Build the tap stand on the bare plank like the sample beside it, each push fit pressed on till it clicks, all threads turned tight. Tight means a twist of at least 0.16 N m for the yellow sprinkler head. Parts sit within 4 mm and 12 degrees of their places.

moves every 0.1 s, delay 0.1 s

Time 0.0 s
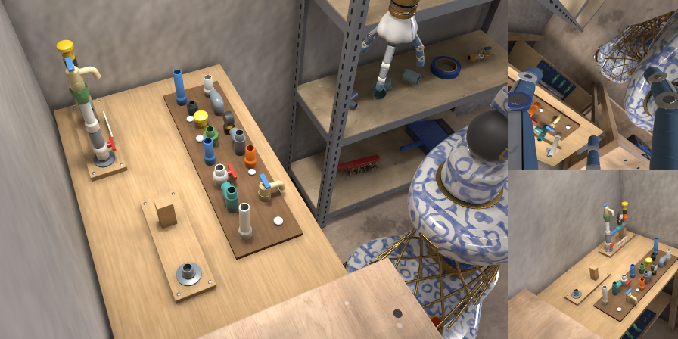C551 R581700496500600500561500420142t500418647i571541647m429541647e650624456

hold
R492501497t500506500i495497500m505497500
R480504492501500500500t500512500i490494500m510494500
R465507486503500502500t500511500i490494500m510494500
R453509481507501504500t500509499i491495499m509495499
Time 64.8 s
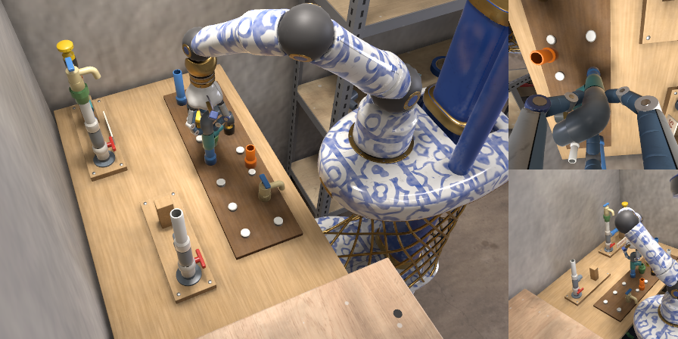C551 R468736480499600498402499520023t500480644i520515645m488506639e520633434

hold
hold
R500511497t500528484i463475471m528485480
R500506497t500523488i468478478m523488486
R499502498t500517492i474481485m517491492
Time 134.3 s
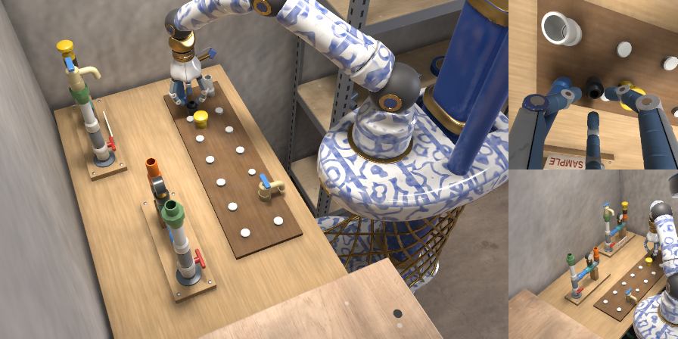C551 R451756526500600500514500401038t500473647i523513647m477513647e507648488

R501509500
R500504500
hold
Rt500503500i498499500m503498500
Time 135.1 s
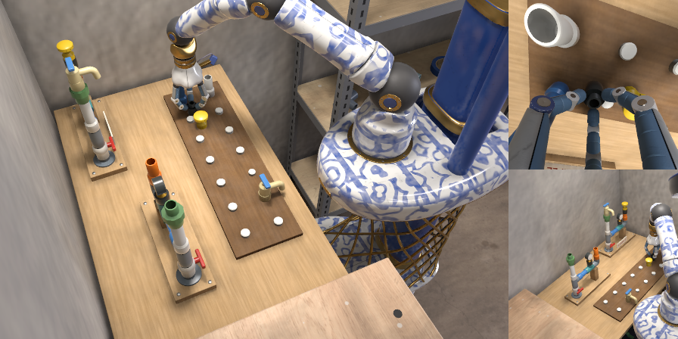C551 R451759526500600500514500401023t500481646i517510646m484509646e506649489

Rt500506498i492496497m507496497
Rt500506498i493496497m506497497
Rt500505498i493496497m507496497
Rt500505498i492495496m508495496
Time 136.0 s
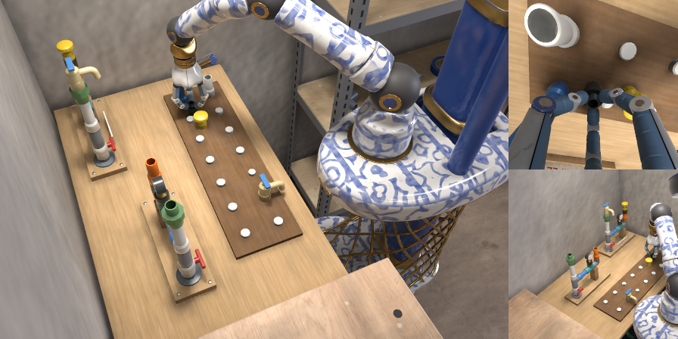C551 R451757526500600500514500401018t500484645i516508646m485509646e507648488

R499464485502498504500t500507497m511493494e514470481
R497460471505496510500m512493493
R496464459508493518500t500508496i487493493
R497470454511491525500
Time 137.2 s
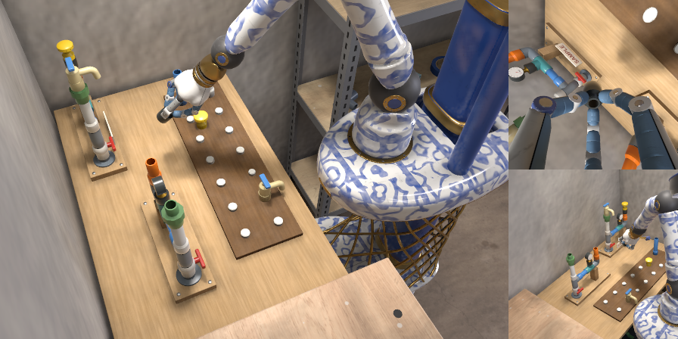C551 R445720475438579506541539418018t500484645i516508646m485509646e541612464

R490471447501485482500
R490473452502486474500e484509474
R490474454503487469500
R490474453503488468500
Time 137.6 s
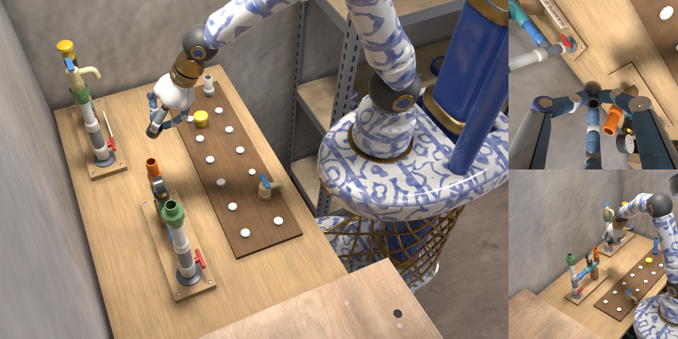C551 R442709453462593498567526430018t500484645i516508646m485509646e536615453

R490474454503491472500
R491478455503493478500
R494490464502496486500
R497501476
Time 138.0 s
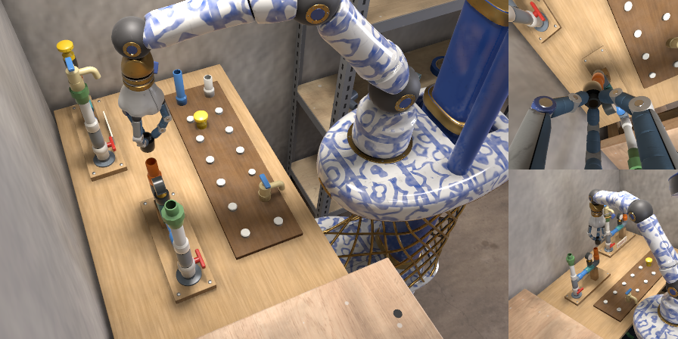C551 R439699434497600500580502440018t500484645i516508646m485509646e520629445

R498504489499500498500
R499502497
hold
hold
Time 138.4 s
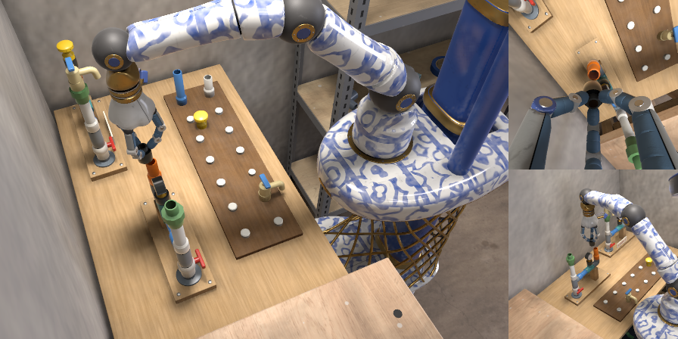C551 R438700430501600500580499441018t500484645i516508646m485509646e518631444

R501506506500500499500
R502513511
R502516511500500499500
R502514507500500499500
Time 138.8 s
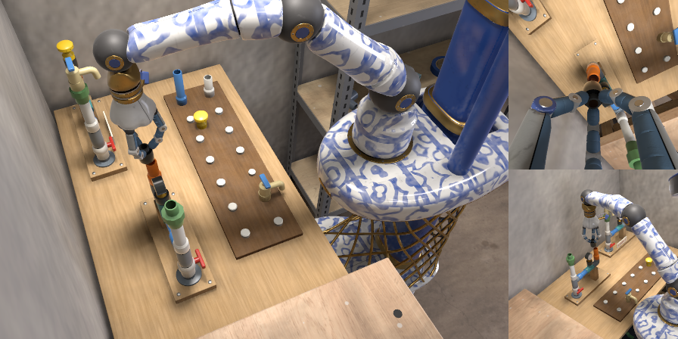C551 R439704433502600500580498441018t500484645i516508646m485509646e518631445

R501513504
R500512502
R500514501
R499516501
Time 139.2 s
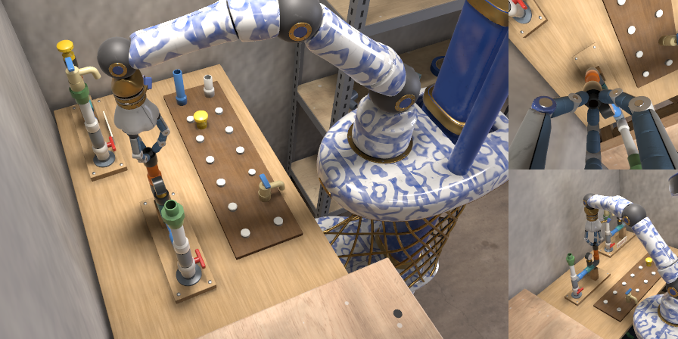C551 R439709434503600500580498441018t500484645i516508646m485509646e517631445

R499513501
hold
hold
hold
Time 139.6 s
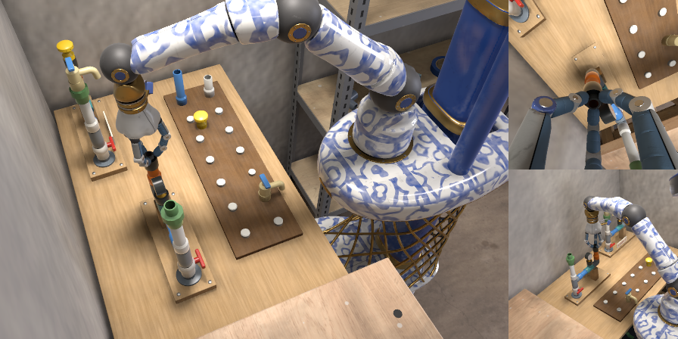C551 R439711434502600500580498441018t500485645i516509646m485509646e516632445

R501508501t500515492i478488486m521487486
R502511502t500518490i474485482m525485482
R502514502t500519489i474485481m526485481
R501518501501500499500
R500517501
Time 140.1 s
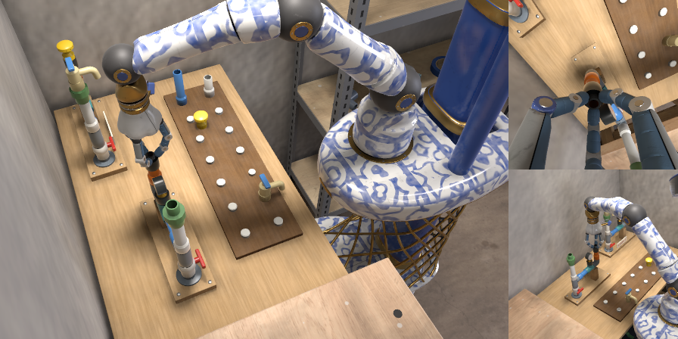C551 R440712434502600500580498441018t500485644i516509646m485509645e517631445

R499519501
R499520500
hold
hold
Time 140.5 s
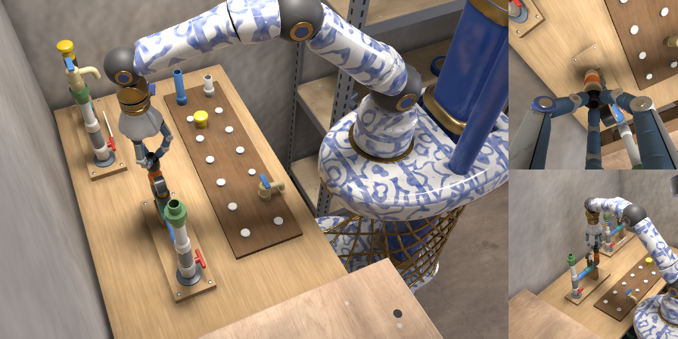C551 R440713434502600500580499441018t500485644i516509645m485510645e517631445

R499513500t500515493i477487486m522486487
R499507500t500513494i480488488m519488489
R499502500t500511495i482490490m517489491
R500498501t500510496i484491491m516490492
R500495501t500509496i485491492m515491492
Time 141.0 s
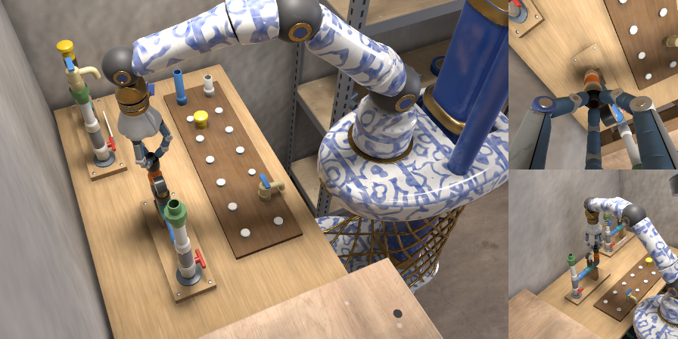C551 R440712434503600500580498441018t500485644i516509646m485510645e517632446

R500494501t500508496i486492492m514491492
R500495501m513491492
R500496501i487492493m513491493
Rt500507497
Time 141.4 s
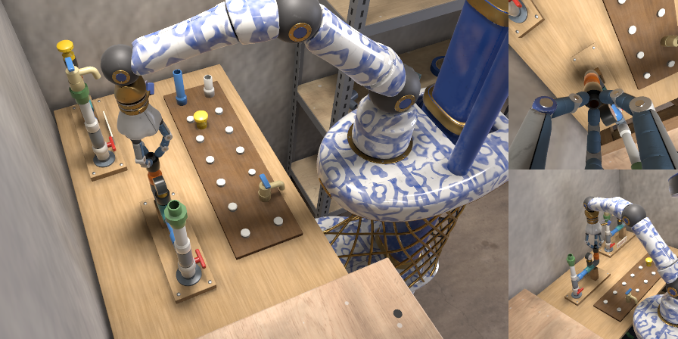C551 R440711434503600500580498441018t500485645i515509646m485510646e517631445

hold
Rt500506497i489493494
Ri490494495m513492493
R499500502
R499501502t500505498i493495496m509494495
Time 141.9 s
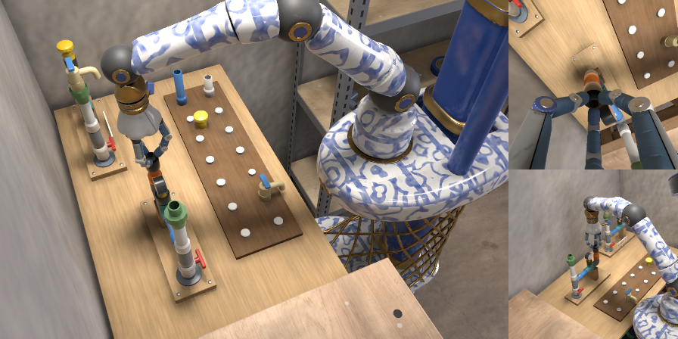C551 R440712434503600500580498441017t500485645i514508645m485510646e517631445

R500501502t500502499i497498498m503498498
Rt500499500i500501500m499500500
Ri501501500m498501500
Rt500498500i502501500m498501500
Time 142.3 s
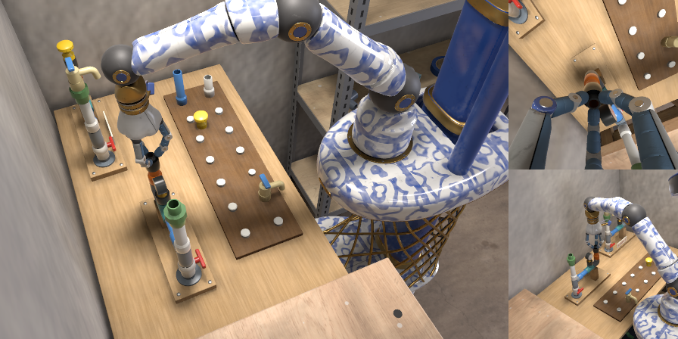C551 R440712435503600501580498441020t500483645i515509646m484510646e517631446

Rt500498500i502501500m497502500
Rt500494500i505503500m495503500
Rt500492500i506503500m494503500
Rt500493501i506503501
hold
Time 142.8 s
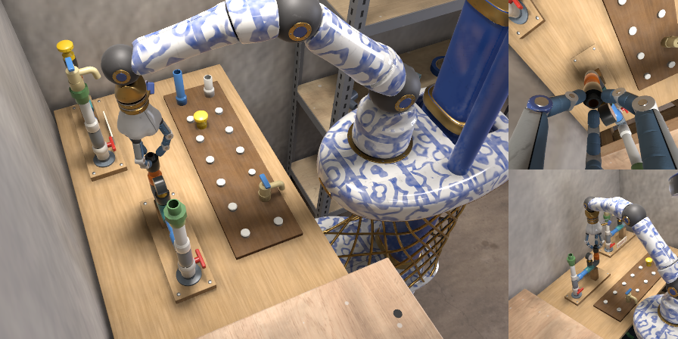C551 R440712434503600501580498441033t500476646i521512646m478513646e517631446

Rt500498501
hold
Rt500499500
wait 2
R500488500t500494500i505503500m495502500
R501476503500500501500t500491500i509505500m492504500
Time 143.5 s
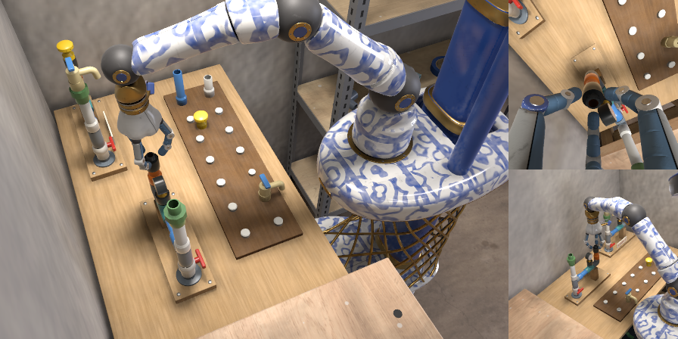C551 R440709434503600501580498441042t500471646i524514647m475514646e517631446

R505472516499502506500i508504500
R509477531498504512500
R513486543498506519500
R514494550498509525500
